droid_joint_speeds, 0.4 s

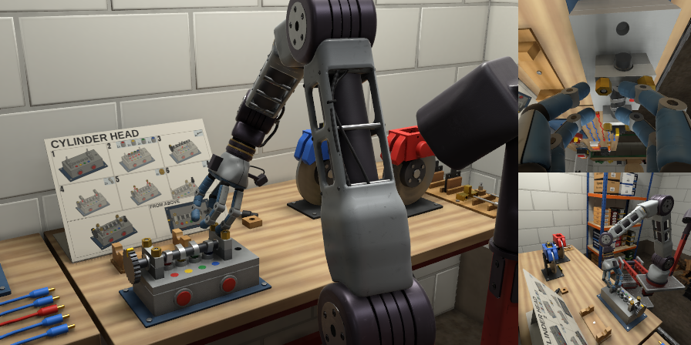R joints 78 18 108 32 64 151, 533 -440 139, 45 19 -87, -40 92 -1, 32, tips 18 -25 146, 18 24 146, -18 21 146, -18 -20 147. Torso joints 277. Base. Camera 550 650 591, -11 -95 -30, -99 12 -1

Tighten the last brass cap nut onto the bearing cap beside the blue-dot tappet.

[0.05, 0.06, -0.25, -0.10, 0.16, 0.04, 0.66, -0.001, -0.008, 0.000, 0.000, 0.012, -0.001, 0.000, 0.014, 0.000, 0.000, -0.013, 0.000, 0.000, 0.000, 0.000, 0.000]
